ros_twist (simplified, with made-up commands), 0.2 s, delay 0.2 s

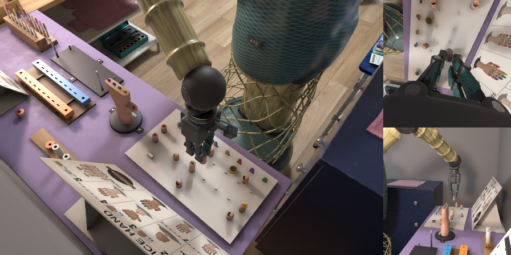R 644 140 976, 0 0 -100, 100 3 0, 17. Camera 952 374 1628, -44 -37 -82, -67 74 2

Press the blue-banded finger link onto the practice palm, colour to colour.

twist: {linear: {x: 0.005, y: -0.215, z: 0.082}, angular: {x: 0.00, y: 0.00, z: 0.00}}
gripper: {position: 0.000}
